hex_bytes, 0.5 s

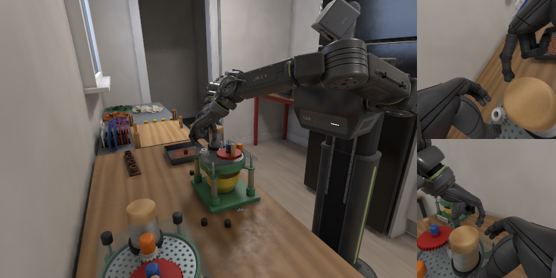R -3 265 831, 27 78 -56, -85 -8 -52, 72, tips 13 -3 105, 20 81 106, 5 82 105, -8 34 55, -18 33 50. L -26 278 737, 0 100 0, 100 0 -7, 40, tips 12 -13 104, 20 -66 105, 5 -66 105, -8 -34 56, -18 -33 50. Base. Camera 480, -2 34 94, 100 5 0

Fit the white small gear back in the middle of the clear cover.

8008008008008008001B58008008008008008008008008008008008008008008007FF7E8952800800800C5A7FF7628008008A280180089F801800800800800800800800800800
